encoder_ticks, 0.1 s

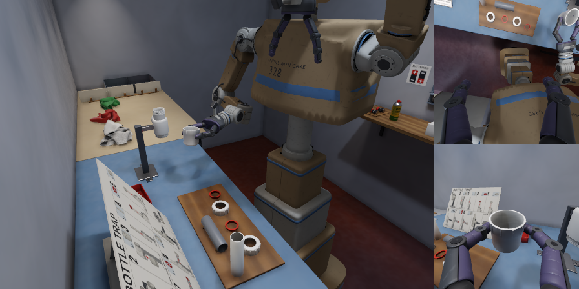R joints 9 30 -77 119 68 -15 98, 415 -157 188, 98 17 -2, 17 -98 -6, 50, tips 0 -33 145, 0 34 146. L joints 156 13 -99 101 -84 64 -94, 253 126 471, 0 0 -100, 0 -100 0, 126, tips 0 75 146, 0 -74 147. Torso joints 604. Base. Camera 863 590 592, -53 -71 -46, -79 61 -3
2152,2394,1172,3404,2822,1872,3161,50,0,-33,145,0,34,146,3824,2194,917,3201,1091,2775,982,126,0,75,146,0,-74,147,604,0,0,2048

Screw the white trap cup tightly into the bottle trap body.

2044,2296,1322,3382,2857,1846,3041,35,0,-8,138,0,-3,133,3825,2193,915,3199,1090,2777,980,126,0,75,146,0,-74,147,603,0,0,2048
